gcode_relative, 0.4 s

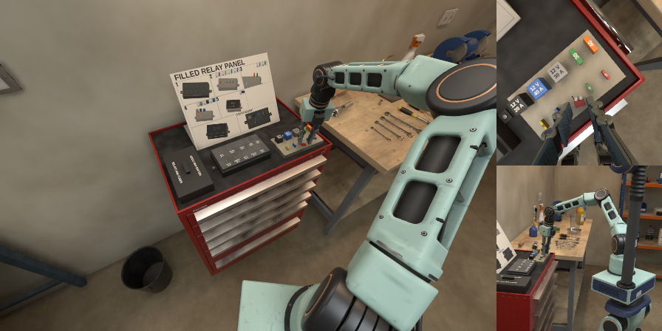R 638 -29 57, 13 2 -99, 14 -99 0, 28. Camera -2 143 609, 65 6 -76, 9 -100 0

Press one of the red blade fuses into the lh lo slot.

G91 G1 X-1.5 Y-0.4 Z15.6 A2.1 B-16.4 C-0.5 S27.8
